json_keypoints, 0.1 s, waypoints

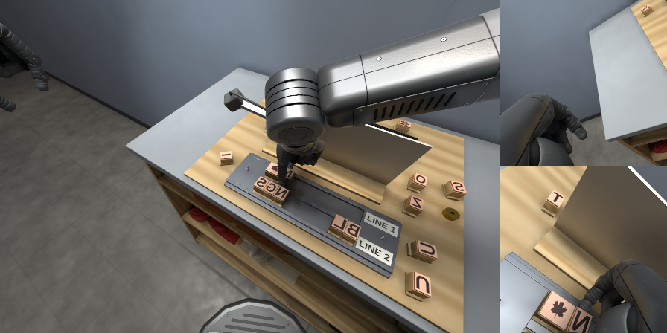R 432 -29 915, -15 7 -99, 89 -42 -17, 14, tips 14 27 125, 15 66 125, 7 45 62, -10 43 56, -22 41 51. L 391 398 1106, 0 0 -100, -99 17 0, 25, tips 15 -19 124, 15 -75 125, 6 -43 74, -10 -40 66, -21 -39 59. Base. Head 7 42. Camera 147 12 1271, 63 9 -77, 12 -99 -2
{"right": {"points": [450.3, -37.8, 1033.2, 417.1, -22.3, 917.6, 447.4, -36.6, 912.0], "thumb": [14.3, 27.0, 124.5], "index": [14.9, 66.4, 124.7], "middle": [6.6, 45.3, 62.5], "ring": [-10.0, 42.5, 56.0], "little": [-21.7, 41.5, 50.7]}, "left": {"points": [391.6, 398.3, 1226.0, 369.1, 402.2, 1106.1, 413.2, 394.4, 1105.9], "thumb": [15.4, -19.3, 124.3], "index": [15.3, -75.2, 124.9], "middle": [6.1, -43.2, 74.1], "ring": [-9.8, -40.3, 66.1], "little": [-21.1, -39.3, 59.4]}, "base": [0.0, 0.0, 0.000], "head": [0.120, 0.739]}

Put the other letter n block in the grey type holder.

{"right": {"points": [453.4, -38.7, 1032.9, 426.5, -25.5, 916.3, 444.3, -34.2, 912.9], "thumb": [16.0, 38.2, 121.3], "index": [16.4, 56.4, 122.2], "middle": [6.6, 44.5, 63.0], "ring": [-9.5, 41.3, 56.9], "little": [-21.3, 41.5, 50.6]}, "left": {"points": [391.4, 398.0, 1226.2, 368.6, 401.9, 1106.3, 413.1, 394.1, 1106.1], "thumb": [15.7, -19.5, 124.3], "index": [15.3, -75.1, 124.9], "middle": [6.1, -43.0, 74.3], "ring": [-9.9, -39.6, 65.5], "little": [-21.8, -39.6, 58.2]}, "base": [0.1, 0.2, 0.000], "head": [0.115, 0.739]}
